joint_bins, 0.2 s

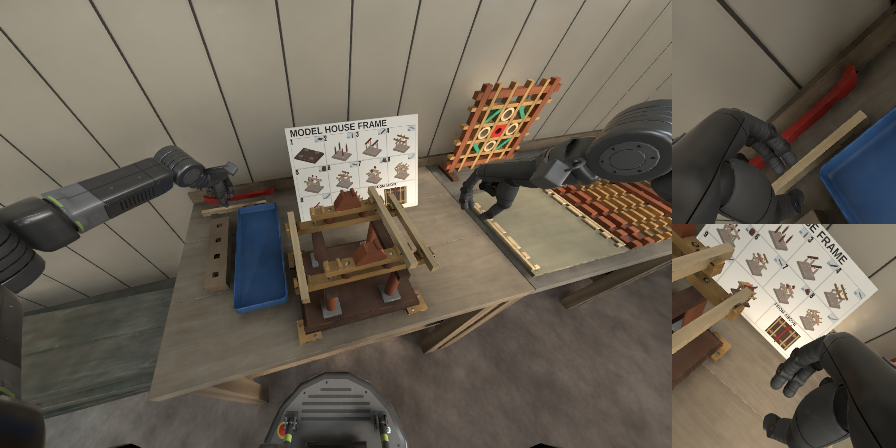R joints 104 78 -86 121 87 -66 20, 432 -289 1023, 0 0 -100, 90 43 0, 23, tips 15 28 125, 24 66 126, 6 66 126, -10 40 66, -21 39 59. L joints 86 50 -92 75 62 -51 43, 636 348 862, 0 0 -100, -99 -12 0, 23, tips 15 -28 124, 23 -66 125, 6 -65 125, -10 -40 66, -21 -39 60. Torso joints 263. Base. Head 0 45. Camera 106 0 1350, 66 0 -75, 0 -100 0

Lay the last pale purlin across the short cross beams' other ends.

128 128 128 128 128 128 128 63 128 128 128 128 128 128 128 128 128 128 128 128 128 128 128 126 122 129 113 129 129 127 61 128 128 128 128 128 128 128 128 128 128 128 128 128 128 128 128 128 128 128 128 128
